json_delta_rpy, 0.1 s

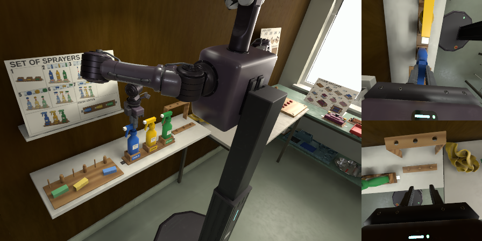R 413 -299 1053, 18 0 -98, -1 -100 0, 40. L 434 176 1032, 0 -1 -100, -100 1 0, 17. Base. Camera -351 731 1691, 55 -65 -53, -70 -70 13

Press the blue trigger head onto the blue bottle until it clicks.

{"left": {"grip": 0.00}}
